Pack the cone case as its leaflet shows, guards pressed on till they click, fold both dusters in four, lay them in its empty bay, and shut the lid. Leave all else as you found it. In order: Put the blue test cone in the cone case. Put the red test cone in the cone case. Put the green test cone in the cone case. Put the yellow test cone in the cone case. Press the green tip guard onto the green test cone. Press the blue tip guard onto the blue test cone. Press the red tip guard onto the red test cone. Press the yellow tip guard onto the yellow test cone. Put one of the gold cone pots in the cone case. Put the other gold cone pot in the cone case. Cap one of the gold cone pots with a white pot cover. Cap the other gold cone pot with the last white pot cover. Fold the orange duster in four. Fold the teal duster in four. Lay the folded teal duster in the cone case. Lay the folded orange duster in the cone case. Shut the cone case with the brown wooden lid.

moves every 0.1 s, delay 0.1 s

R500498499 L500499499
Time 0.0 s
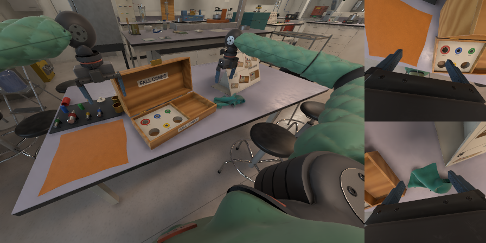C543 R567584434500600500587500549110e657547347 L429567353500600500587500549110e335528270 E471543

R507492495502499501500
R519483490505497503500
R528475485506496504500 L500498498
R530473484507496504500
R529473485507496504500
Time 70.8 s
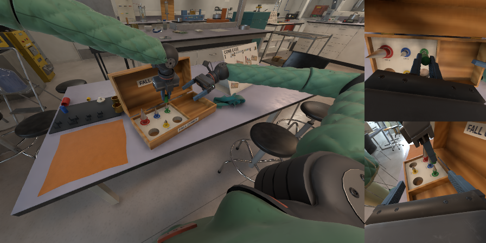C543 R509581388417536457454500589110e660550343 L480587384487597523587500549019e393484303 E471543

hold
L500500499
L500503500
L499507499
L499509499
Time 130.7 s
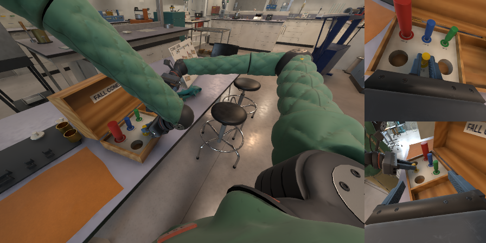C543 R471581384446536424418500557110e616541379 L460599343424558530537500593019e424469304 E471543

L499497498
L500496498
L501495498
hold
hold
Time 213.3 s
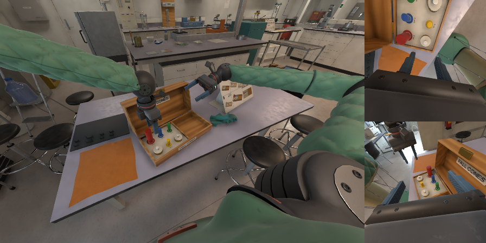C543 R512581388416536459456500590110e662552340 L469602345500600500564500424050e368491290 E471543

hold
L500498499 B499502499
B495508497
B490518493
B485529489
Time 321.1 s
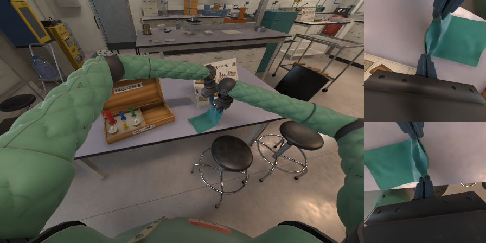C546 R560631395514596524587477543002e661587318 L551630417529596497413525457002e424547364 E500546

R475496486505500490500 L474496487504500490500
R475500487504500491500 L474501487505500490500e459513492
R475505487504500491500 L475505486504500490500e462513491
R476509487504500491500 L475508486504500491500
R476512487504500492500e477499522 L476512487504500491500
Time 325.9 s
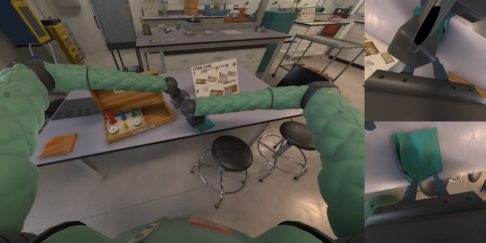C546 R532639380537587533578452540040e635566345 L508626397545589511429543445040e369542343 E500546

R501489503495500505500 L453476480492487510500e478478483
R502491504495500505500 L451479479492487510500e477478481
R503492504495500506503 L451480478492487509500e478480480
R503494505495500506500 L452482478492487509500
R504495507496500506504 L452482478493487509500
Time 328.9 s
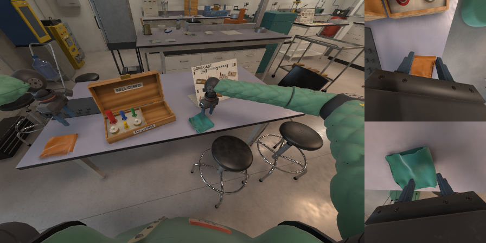C546 R543640399500600500587500549055e651572334 L353615357504600500515500401055e308553237 E500546

L453521503500497502500
L453522502500498502500
L453522502500498502500
L454525502500497502500
L460527503
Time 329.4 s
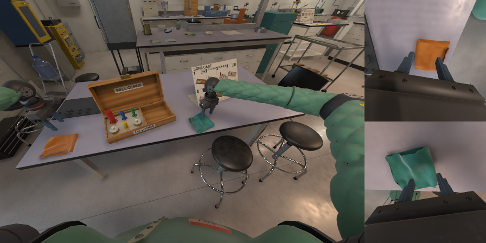C546 R543640399500600500587500549055e651572334 L329627359502600500519499402055e308554235 E500546

L474529503
L490527502501499501500
L498516501
L500505499
hold
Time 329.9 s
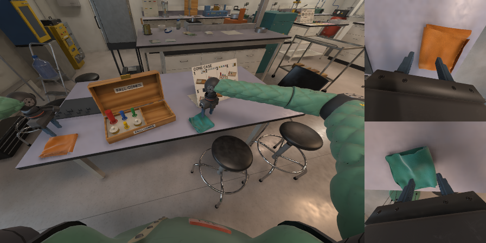C546 R543640399500600500587500549055e651572334 L319640360501600500522500402055e308554237 E500546

hold
hold
hold
L502498500
R501499500 L502497500
L502497500
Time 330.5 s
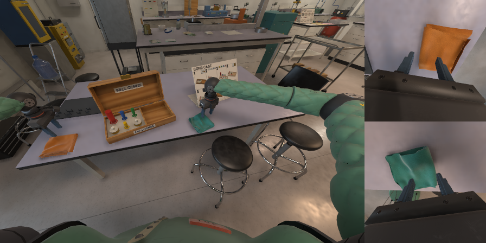C546 R543640399500600500587500549055e651572334 L319640360500600500522500402055e308554237 E500546

R501499499
hold
hold
R503508500499499501500
R504518500499499503500
R505525501498499504500
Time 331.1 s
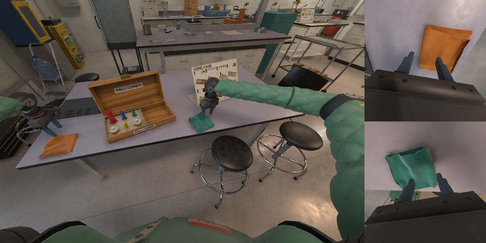C546 R544642399499600499587501549055e652574333 L319640361500600500522500402055e308554237 E500546

R504523501498499504500
R503517500
R501510499
R500508499
R500507499
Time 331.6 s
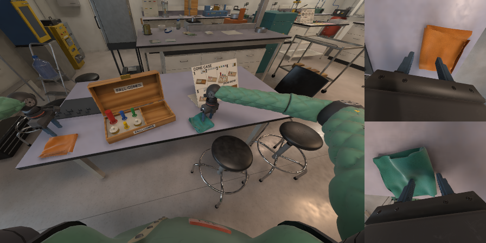C546 R545652400495600497586506550055e652579332 L319639360500600500522500402055e308554237 E500546

R501508499
R501507499
R501505499
R501502499
hold
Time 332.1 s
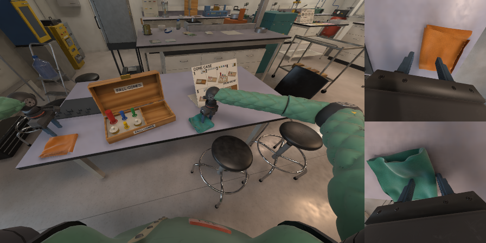C546 R545655400495600497586505550055e651580332 L319639361500600500522500402055e308554237 E500546

hold
R500502498500500501492
R500502498500500501485
R499502498
R497501497499500501490
R497501496
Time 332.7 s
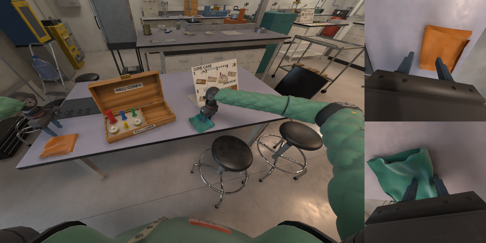C546 R544655400496600498586505550033e651580332 L319639361500600500522500402055e308554237 E500546

R498501497500500501493e495500504
R498501497
R499501497500500500493
R499501497
R499501498500500500493
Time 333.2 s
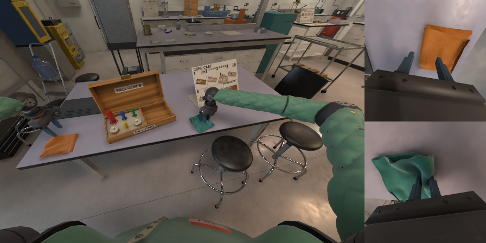C546 R543655399495600497586506550019e651580333 L319640361500600500522500402055e308554237 E500546

R498501497
R499502497500500500495
R499502497
R499502497
R498502497
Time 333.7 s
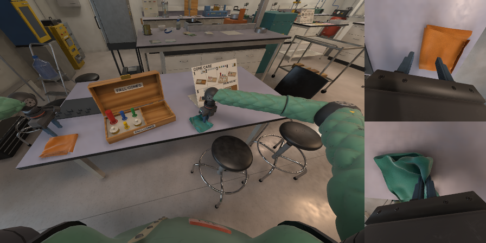C546 R542655398495600497586506550007e651580333 L319640361500600500522500402055e308554237 E500546

R498502497
hold
hold
hold
R499497497
R497492497
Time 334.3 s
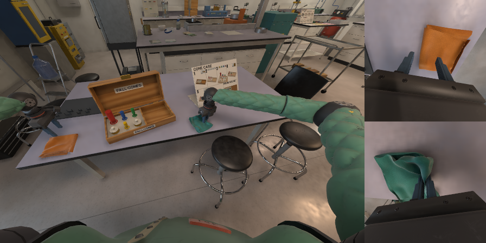C546 R541655398495600497586506550007e650580333 L319640361500600500522500402055e308554237 E500546

R497487497500500500495
R497485497
R497485497
R497485497
R497486497
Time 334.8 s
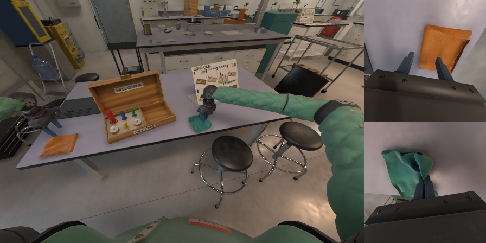C546 R539649397495600497586506550003e650578334 L319640361500600500522500402055e308554237 E500546

R497487497
hold
R500496499
hold
hold
R498494499
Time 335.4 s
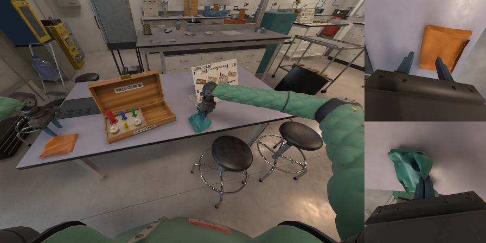C546 R538645396495600497586506550003e650576334 L319640361500600500522500402055e308554237 E500546

R494490498
R492487498500501499500
R492488499e490494510
R493487499501501499500
R493488499
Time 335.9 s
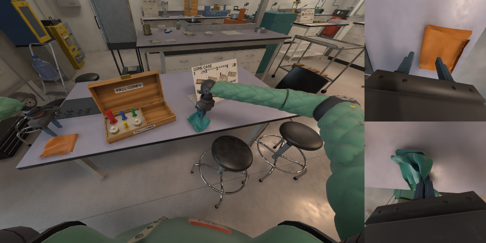C546 R535640396496600497587505549003e648573337 L319639361500600500522500402055e308554237 E500546

R493487499
R493488499500500499500
R496492499
hold
hold
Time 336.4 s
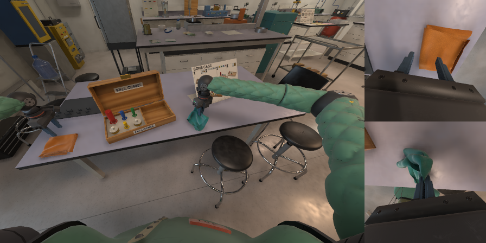C546 R532636396498600498587503549003e645572339 L319639361500600500522500402055e308554237 E500546

hold
hold
R497490497501498500500
R493481496501495499500
R488471495501491499500
R485468494501488498500
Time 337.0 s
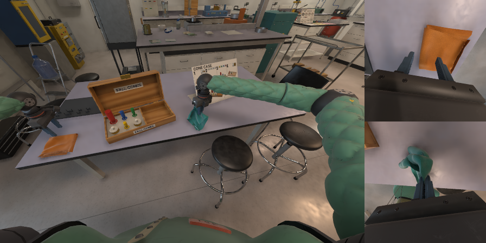C546 R530631395498600499585502553003e644569340 L319639360500600500522500402055e308554237 E500546

R482471492501484499500
R479481490501483499500e481491514
R479489490500482500500e482493513
R479492490500482500500
R479495490500481500500
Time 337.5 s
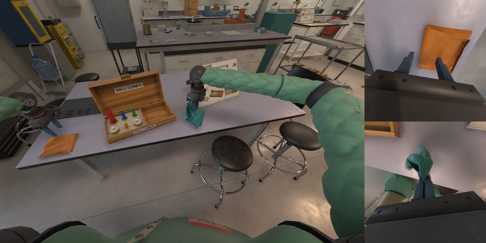C546 R520621391500600500566500575003e637564346 L319640361500600500522500402055e308554237 E500546

R479495490500481500500
R479496491500482500500
R479496491500482500500
R479496490500482500500
R479497490500482501500
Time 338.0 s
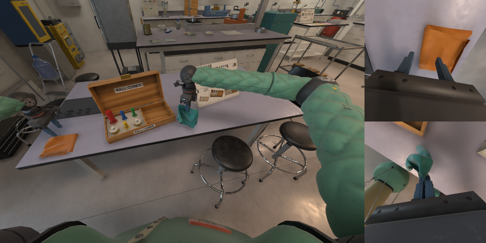C546 R508619386501600500538500592003e629563351 L319639360500600500522500402055e308554237 E500546

R478498491500481501500
R477499492500481500500e476500512
R477499493500482500500e475498512
R475499493500482500500
R475500493500481500500
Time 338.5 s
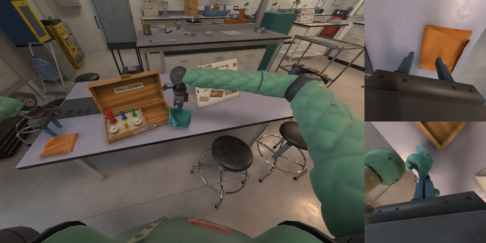C546 R496620382500600500507500600003e619563355 L320640360500600500522500402055e308554237 E500546

R475501493500481500500
R476501493500482501500
R475501493501482501500
R474500493501481501500
R475500494500482500500
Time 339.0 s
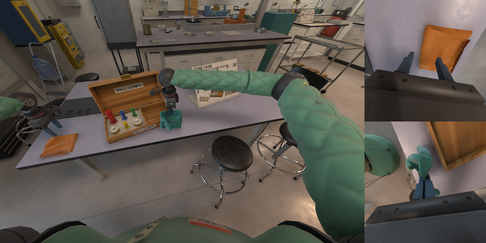C546 R483621379500600500474500597003e607564360 L320640360500600500522500402055e309554237 E500546

R479500494500485500500e474499508
R484500495500488500500
R492499497500493501500
hold
hold
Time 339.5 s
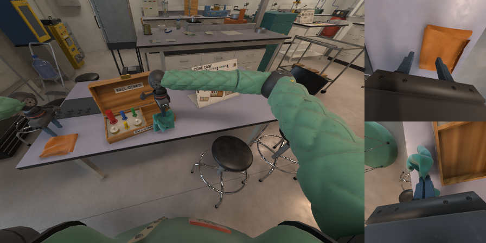C546 R475621377500600500454500589003e601563362 L320640360500600500522500402055e309554237 E500546

hold
hold
hold
hold
hold
hold
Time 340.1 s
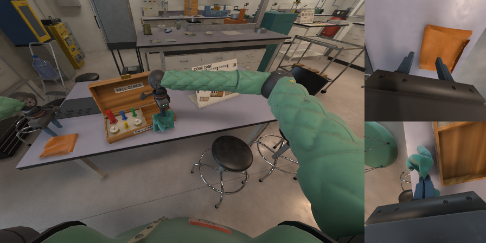C546 R475621377500600500454500589003e601563362 L320640360500600500522500402055e309554237 E500546

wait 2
R501499500
R498500505
R496502510
R493505516
R492507520
R491508522
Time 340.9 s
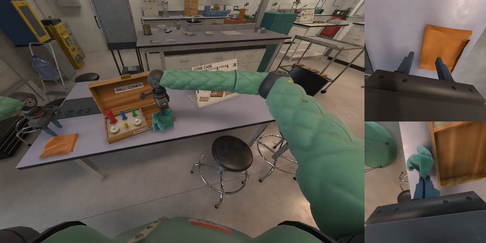C546 R472623382500600499454500589003e597565363 L320640360500600500522500402055e309554237 E500546

R491508521501500500500
R491510520
R491512519
R491513519
R492514518
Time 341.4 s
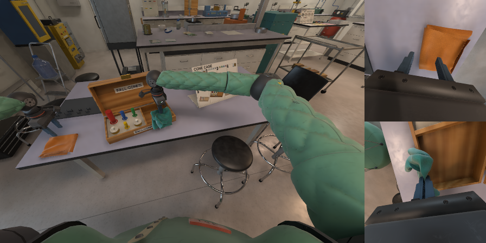C546 R467629393500600500454500589003e590568364 L320640360500600500522500402055e309554237 E500546

R492514518e479507503
R491514518
R491513518
R492515517
R492515518
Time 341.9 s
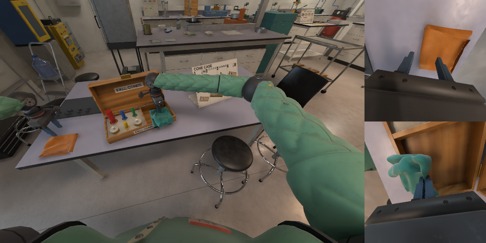C546 R462637403500600500454500589003e582571364 L320639360500600500522500402055e309554236 E500546

R492514518
R491514518
R491514518
R491514519
R491512518
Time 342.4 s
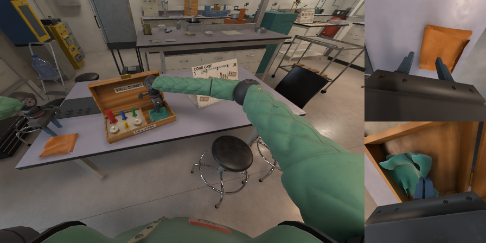C546 R457645413500600500454500589003e573576365 L320639360500600500522500402055e309554236 E500546

R493510515e476506500
R495507511e479505500
R498503506e484503500
R500500502
hold
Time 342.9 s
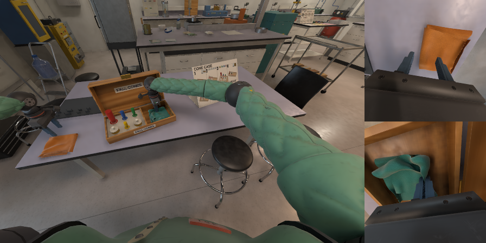C546 R455650419500600500454500589003e568576364 L320640360500600500522500402055e309554236 E500546

hold
hold
R500499499500500500510
R500500500500500500519
R500500500
R500500500500500500528
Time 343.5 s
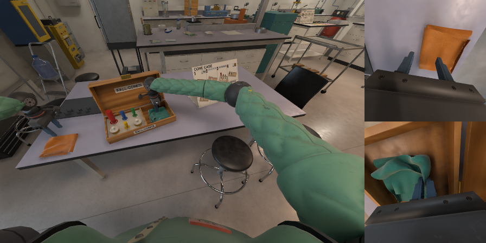C546 R454651419500600500455500589022e568577364 L320640360500600500522500402055e309554236 E500546

hold
R501498499500500500513
R501497499
R501495499
R501489498
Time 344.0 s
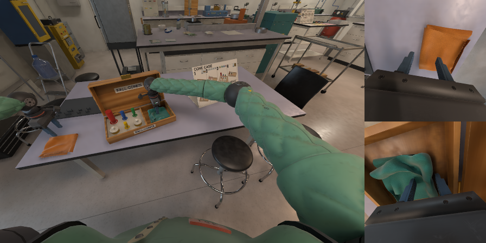C546 R454651419500600500455500589048e568577364 L320640360500600500522500402055e309554236 E500546

R502482497
R503478496
R503477495
R505479494
R506480493
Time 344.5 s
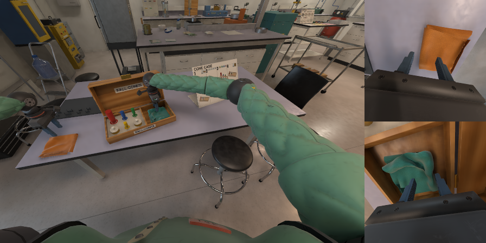C546 R455641418500600500455500589048e570573365 L320640360500600500522500402055e309554236 E500546

R507480492
R507480491e503490501
R507480491e503489501
R507481492e501493501
R505488494
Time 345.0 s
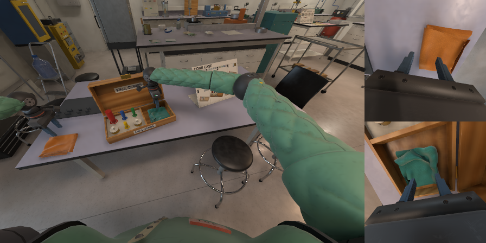C546 R458632414500600500455500589048e576567366 L320639360500600500522500402055e309554236 E500546

R502494497
hold
hold
R501504497502500501500
R501510495504500502500
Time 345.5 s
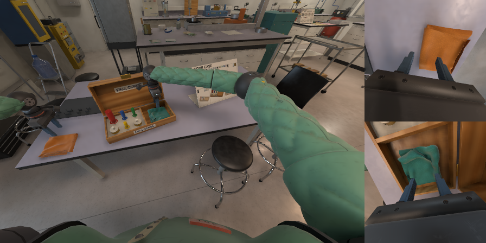C546 R458631413500600501455499589048e577567366 L320639360500600500522500402055e309554236 E500546

R501517493506500503500
R501519492508500504500
R501522491508500504500
R501522492507499504500
R501523495505500503500
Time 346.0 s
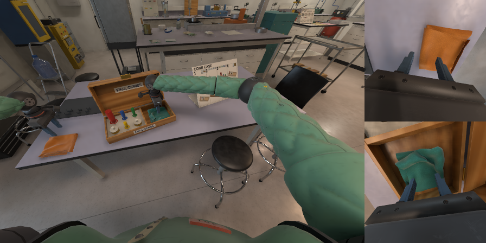C546 R458642410494599513455486588048e582573364 L320639360500600500522500402055e309554236 E500546

R501523497503500502500
R501519498e493511499
R501515498
R501508499
R501502499
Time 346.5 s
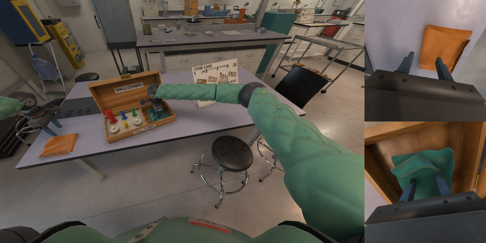C546 R458651409492599515455483588048e583577363 L320639360500600500522500402055e309554237 E500546

hold
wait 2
R503500500
R504500502
R506500503
R506500503
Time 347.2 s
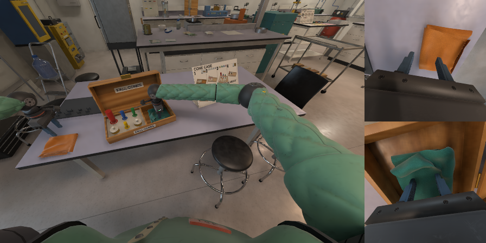C546 R459651410492599515455483588048e584577363 L320639360500600500522500402055e309554237 E500546

R506499503
R505499502
hold
hold
hold
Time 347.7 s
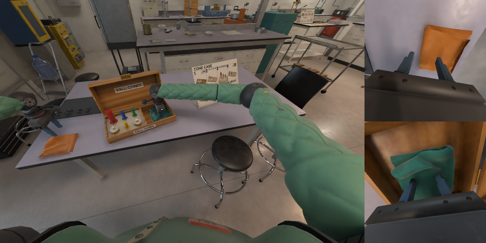C546 R461651411492599515455483588048e585577363 L320639360500600500522500402055e309554237 E500546

R502487498500500499504
R503473497499500499511
R506459496497500499500
R513454496496500498514e502479503
R526457498497500498500e513477501
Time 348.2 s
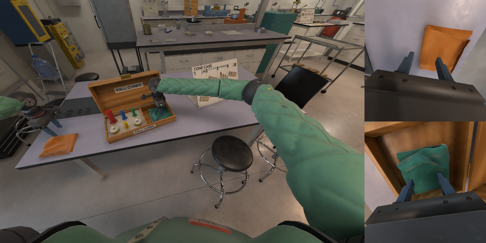C546 R463637410494599512455487588064e587570364 L320639360500600500522500402055e309554236 E500546

R538465500497500498503
R546473501496500499500
R549475503496500499504
R549479503497500499500e531491492
R550480503497500498504e531489491
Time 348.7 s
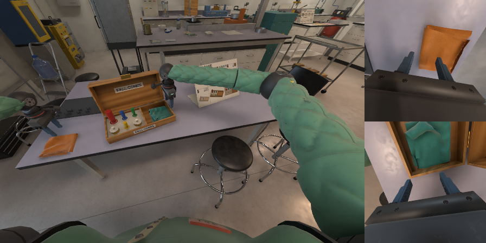C546 R485623411496600506454493589071e605563360 L320639360500600500522500402055e309554236 E500546

R549480502497500498500e530491490
R549479502497500498503e530490489
R550480503
R548481503497500499500
R543482502497500499500
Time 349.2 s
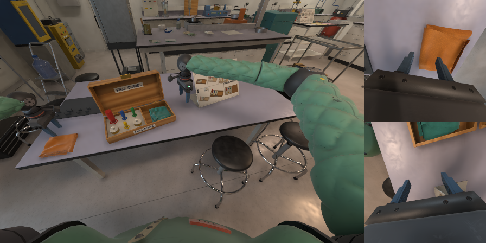C546 R510614413499600502454498589078e624557354 L320639360500600500522500402055e308554237 E500546

R533486501498500499500
R519493500
R507497500500500499503
hold
hold
